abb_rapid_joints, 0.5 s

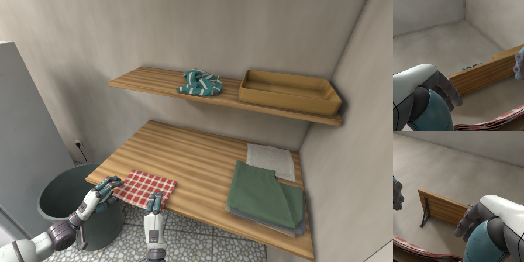R joints 10 16 -17 96 9 32 3, 634 -100 812, 91 34 -23, 21 8 97, 49, tips 21 23 153, 30 92 154, 6 93 154. L joints 11 18 -19 96 11 33 3, 636 94 813, 91 -36 -22, -20 8 -98, 49, tips 22 -23 153, 30 -92 154, 6 -93 154. Torso joints 502. Base. Camera 246 -393 1504, 78 26 -57, 33 -94 2
T_ROB_R: MoveAbsJ [9.9,16.3,-17.4,96.3,9.3,32.3,3.4], vmax, fine, tool0;
T_ROB_R: g_MoveTo 48.9;
T_ROB_R: Set_thumb [21.3,23.1,153.0];
T_ROB_R: Set_index [29.7,92.0,154.5];
T_ROB_R: Set_middle [5.7,92.7,154.3];
T_ROB_L: MoveAbsJ [11.1,17.7,-19.4,95.6,11.0,33.2,2.8], vmax, fine, tool0;
T_ROB_L: g_MoveTo 49.1;
T_ROB_L: Set_thumb [21.8,-23.1,153.0];
T_ROB_L: Set_index [30.1,-91.9,154.3];
T_ROB_L: Set_middle [5.7,-93.2,154.5];
Set_torso [501.7];
Set_base [0.0,0.0,0.0];

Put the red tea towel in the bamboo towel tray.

T_ROB_R: MoveAbsJ [9.8,16.2,-17.5,95.7,9.2,33.1,3.4], vmax, fine, tool0;
T_ROB_R: g_MoveTo 34.5;
T_ROB_R: Set_thumb [21.5,28.7,153.0];
T_ROB_R: Set_index [29.6,83.6,154.5];
T_ROB_R: Set_middle [5.8,84.5,154.2];
T_ROB_L: MoveAbsJ [11.0,17.8,-19.4,95.1,10.9,33.8,2.9], vmax, fine, tool0;
T_ROB_L: g_MoveTo 35.3;
T_ROB_L: Set_thumb [20.9,-28.8,153.1];
T_ROB_L: Set_index [30.0,-84.1,154.3];
T_ROB_L: Set_middle [5.7,-84.9,154.5];
Set_base [-0.1,0.0,0.0];
